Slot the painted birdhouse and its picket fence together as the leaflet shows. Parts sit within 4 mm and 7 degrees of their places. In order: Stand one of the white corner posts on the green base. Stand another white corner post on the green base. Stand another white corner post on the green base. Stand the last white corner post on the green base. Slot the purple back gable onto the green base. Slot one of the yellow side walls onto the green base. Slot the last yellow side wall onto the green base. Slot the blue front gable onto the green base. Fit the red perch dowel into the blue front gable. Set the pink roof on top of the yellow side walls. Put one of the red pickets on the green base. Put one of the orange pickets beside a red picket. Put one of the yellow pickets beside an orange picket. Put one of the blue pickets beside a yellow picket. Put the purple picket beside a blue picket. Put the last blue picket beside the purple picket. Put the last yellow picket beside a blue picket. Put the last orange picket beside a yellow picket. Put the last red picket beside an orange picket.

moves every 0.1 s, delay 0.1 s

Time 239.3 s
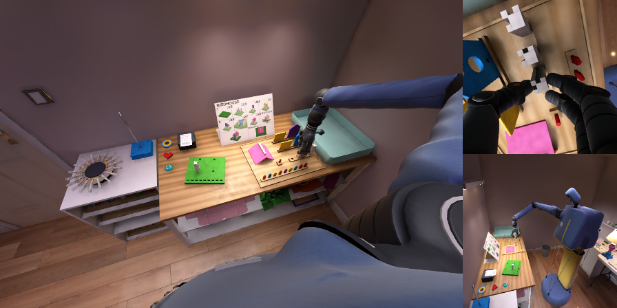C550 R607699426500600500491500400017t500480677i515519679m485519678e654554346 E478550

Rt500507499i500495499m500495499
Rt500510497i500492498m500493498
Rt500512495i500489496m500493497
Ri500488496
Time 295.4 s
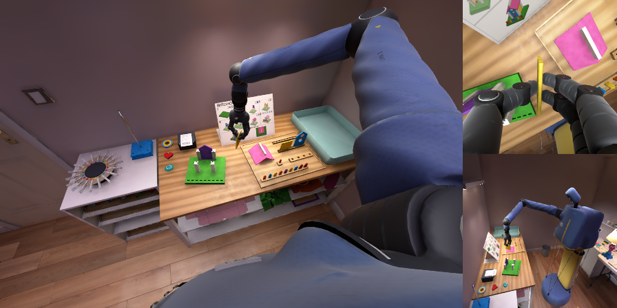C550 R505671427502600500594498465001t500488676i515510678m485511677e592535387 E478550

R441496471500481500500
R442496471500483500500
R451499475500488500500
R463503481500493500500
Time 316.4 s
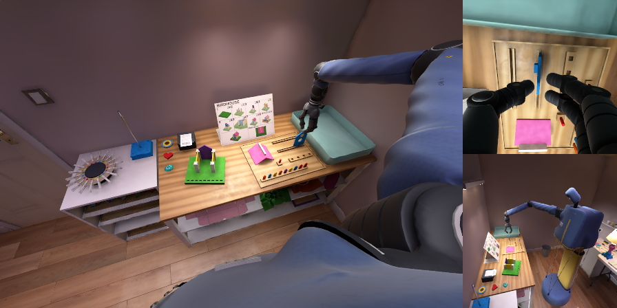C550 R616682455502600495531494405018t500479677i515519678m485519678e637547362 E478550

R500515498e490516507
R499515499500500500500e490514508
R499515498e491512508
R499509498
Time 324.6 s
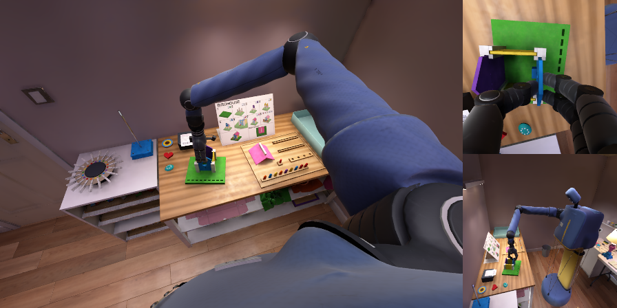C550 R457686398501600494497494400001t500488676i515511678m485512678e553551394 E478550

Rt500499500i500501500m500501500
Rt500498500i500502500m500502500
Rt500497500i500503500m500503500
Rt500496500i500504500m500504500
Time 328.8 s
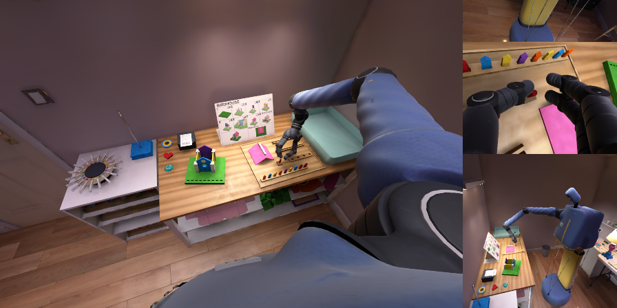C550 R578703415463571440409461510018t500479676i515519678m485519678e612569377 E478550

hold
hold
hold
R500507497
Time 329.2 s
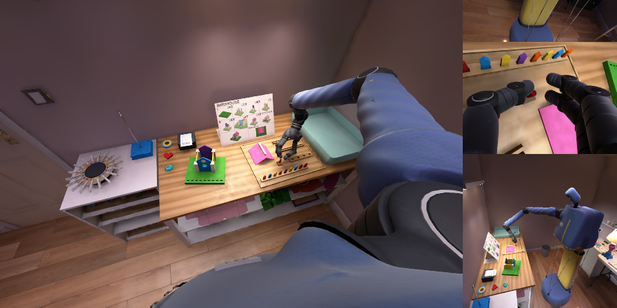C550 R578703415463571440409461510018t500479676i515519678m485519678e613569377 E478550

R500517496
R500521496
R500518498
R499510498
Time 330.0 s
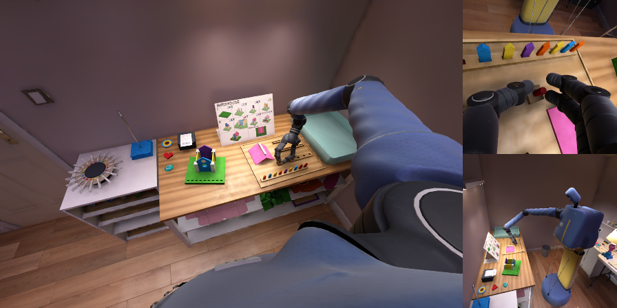C550 R578712414463571440409461510018t500479676i515519678m485519678e608576378 E478550

Rm500496500
Rt500505500i500494500m500495500
Rt500505500i500494500
Ri500494500m500495500
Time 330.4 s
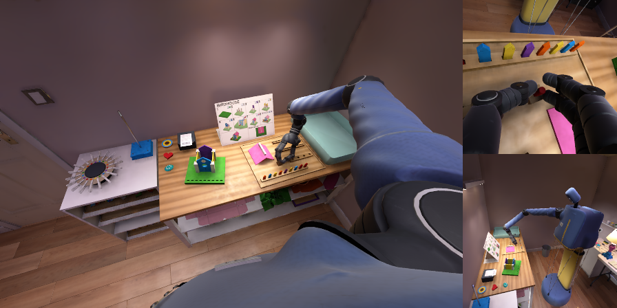C550 R578712414463571440409461510006t500485676i515512678m485515678e609576378 E478550

Rt500501499i500499499m500499499
Rt500503498i500498498m500496498
Rt500504498
Ri500498499m500495498
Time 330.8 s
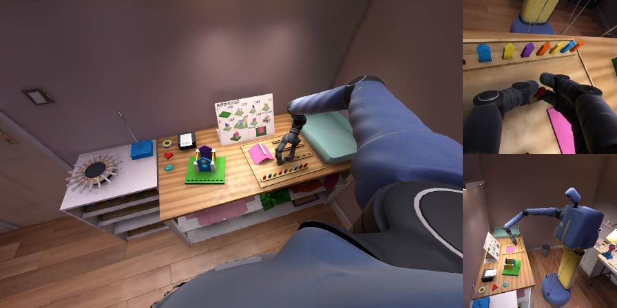C550 R578712414463571440409461510002t500487676i515508677m485514678e609576378 E478550

hold
hold
hold
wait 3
R500485497
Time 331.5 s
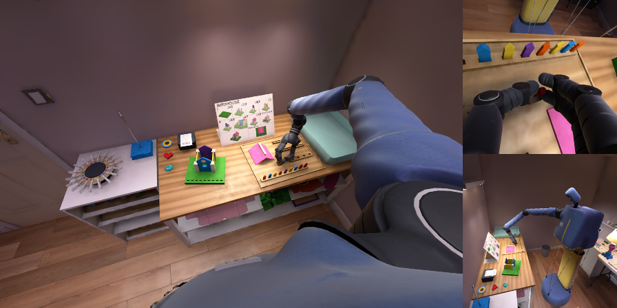C550 R578712414463571440409461510001t500487676i515507677m485514678e609576378 E478550

R497475496
R481477491503500500500
R462486483505499499500e524488489
R453492480510498497500
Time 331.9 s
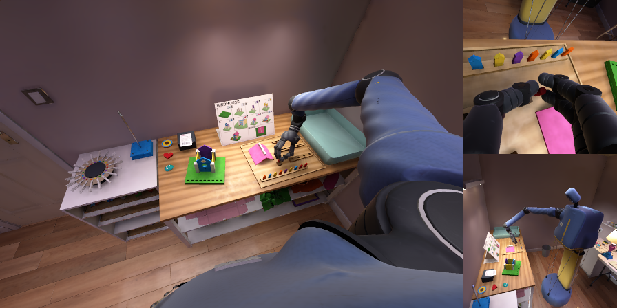C550 R573705412463573442408461509001t500487676i515507677m485514678e616570375 E478550

R449495481514498496500
R447497480518498496500
R442498478522497495500e520496487
R438498476524497495500e511495493
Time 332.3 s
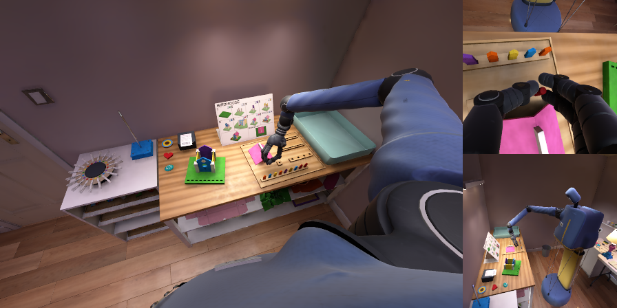C550 R551704404471586458406467497001t500487676i515507677m485514678e629566367 E478550

R436498475525497496500e504499497
R437498475525497497500e495504503
R437499475525497498500e484507510
R437500475525497498500e474511516
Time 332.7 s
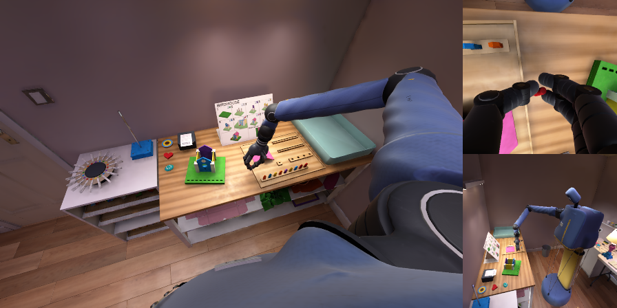C550 R524704396479597491404478482001t500487676i515507677m485514678e630565367 E478550

R438501475525496498500e465517520
R440501475525496498500e454521523
R440501475524496499500e446523524
R442501476524496499500e440528523
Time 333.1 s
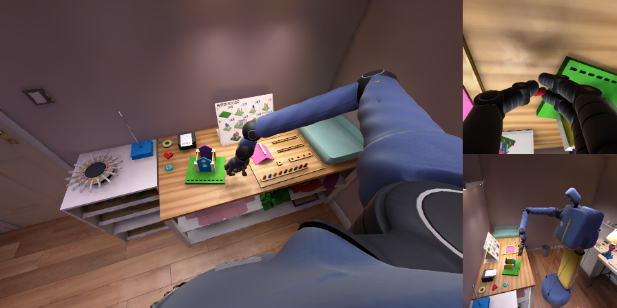C550 R498704387482595525405490470001t500487676i515507677m485514678e614571376 E478550

R445502478523497500500e436531519
R448504479522497500500e432534515
R449505483524496500500e430538509
R449509487526496501500e433542502
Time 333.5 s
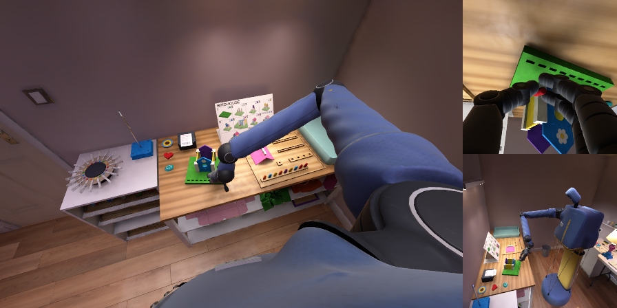C550 R475705379480582553407500464001t500487676i515507677m485514678e586583385 E478550

R458514498520497501500e443522503
R472517509511499500500e449493510
R485512515505499500500e457471513
R493505514e471470511
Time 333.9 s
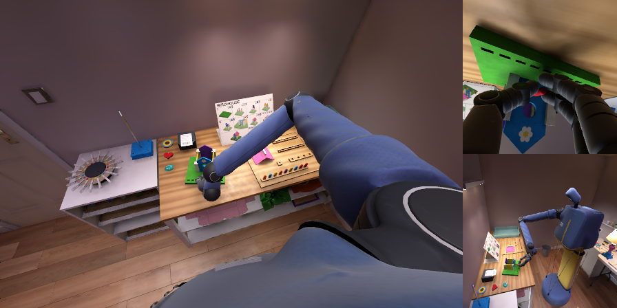C550 R460711381477567570408508462001t500487676i515507677m485514678e563595386 E478550

R499501508e486480507
R500499501500500500500e494491503
Re497496501
hold
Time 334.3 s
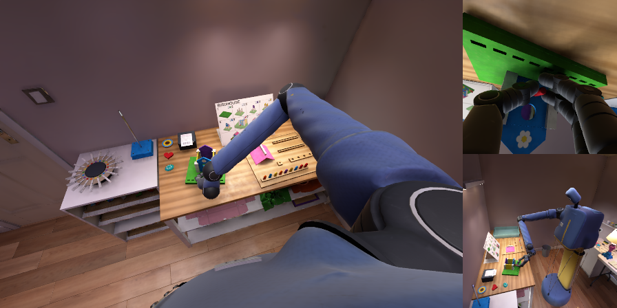C550 R459712384477566571408509462001t500487676i515507677m485514678e556587389 E478550

R499499499
hold
R499499499
R498499500
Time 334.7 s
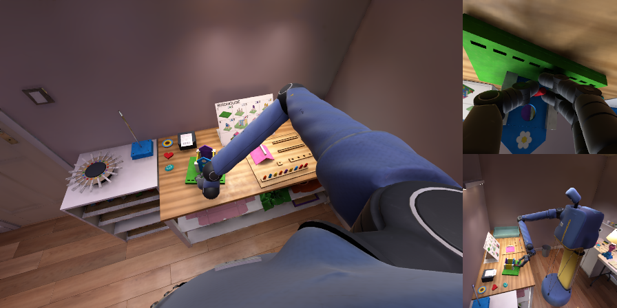C550 R459712384477567571408509462001t500487676i515507677m485514678e556588389 E478550

R498499500
R499499500
R500499500
R499499501
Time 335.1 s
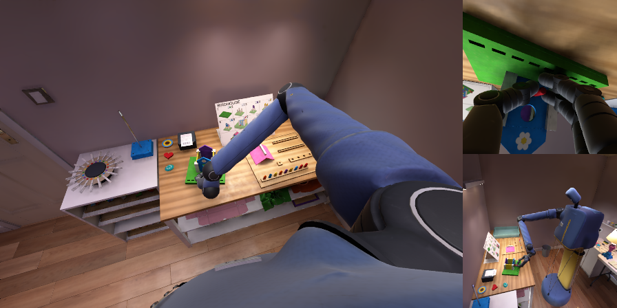C550 R459712385477567571408509462001t500487676i515507677m485514678e555587389 E478550

R499499502
R499498503
R500498502
hold
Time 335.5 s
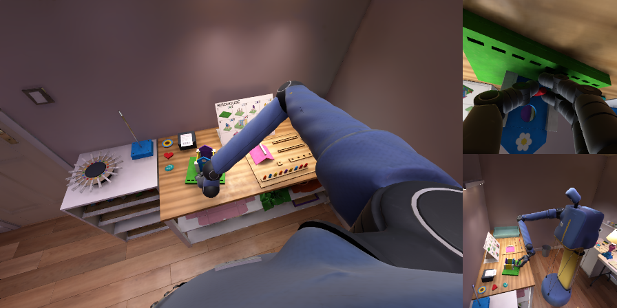C550 R459712386477567571408509462000t500488676i515507677m485514678e555586390 E478550

R500498500500500500500
hold
hold
hold
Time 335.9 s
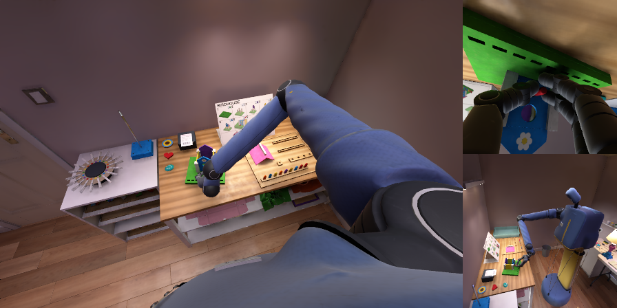C550 R459712386476567571408508461000t500488676i515507677m485514678e555585390 E478550

hold
R499499495
R499499492
R499499493
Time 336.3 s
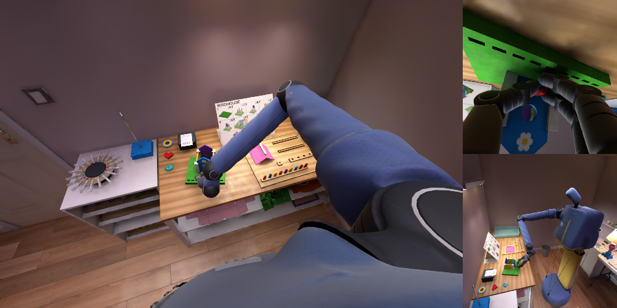C550 R459712385477567571408508462000t500488676i515507677m485514678e555585390 E478550

hold
hold
hold
hold
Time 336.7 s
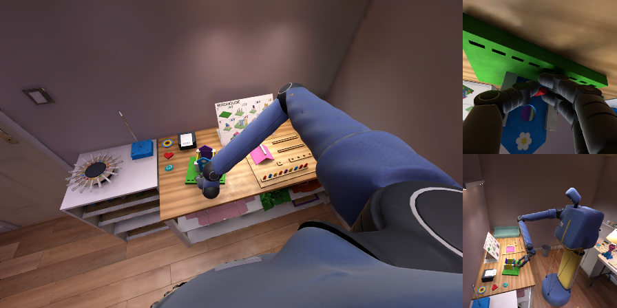C550 R459712384477567571408508462000t500488676i515507677m485514678e556587389 E478550

R499498499501500500500
R499498500502500500500
hold
R499498501
hold
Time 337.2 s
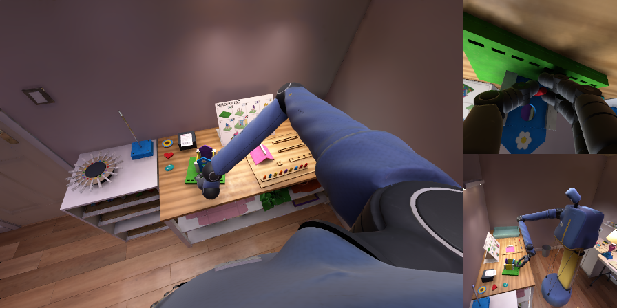C550 R459712385476566572408509462000t500488676i515507677m485514678e555587389 E478550

R500499501
R500499502
R499498503
hold
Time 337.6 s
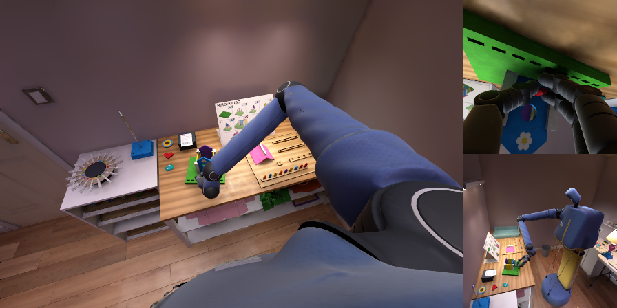C550 R459712386476565572408509462000t500488676i515507677m485514678e554586390 E478550

hold
hold
hold
hold
R500499500
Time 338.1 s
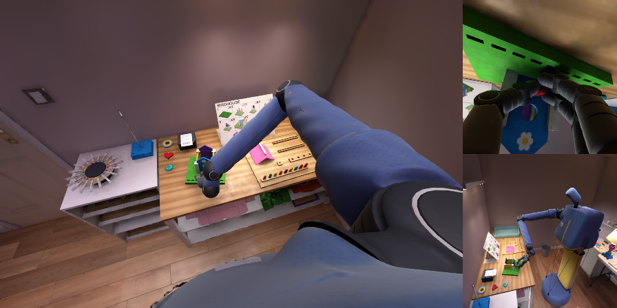C550 R459712387476565572408509462000t500488676i515507677m485514678e554585390 E478550

hold
hold
hold
R499499502
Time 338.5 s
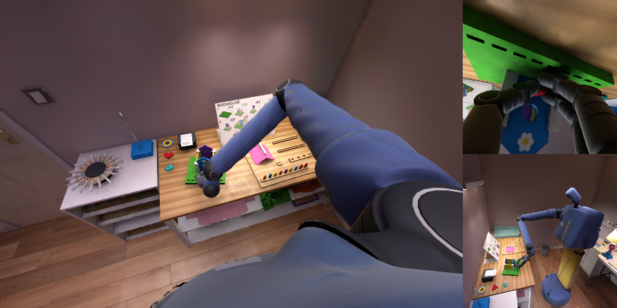C550 R459712387476565572408509462000t500488676i515507677m485514678e554585390 E478550

R499498506
R499498508
R499499506t500502499
Rt500501500m500498500
